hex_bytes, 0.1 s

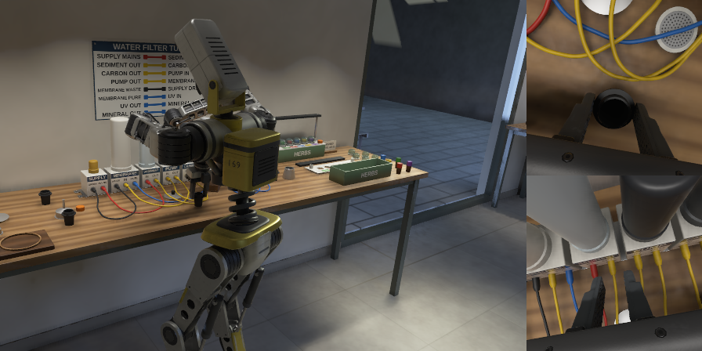R -394 566 1916, -29 87 39, 81 0 59, 24. L -215 672 1744, -10 98 14, 81 0 59, 47. Base. Camera 727, 2 31 95, 100 -7 0

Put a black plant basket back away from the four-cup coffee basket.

800800800800800800C747FB80081D800800800972800800800
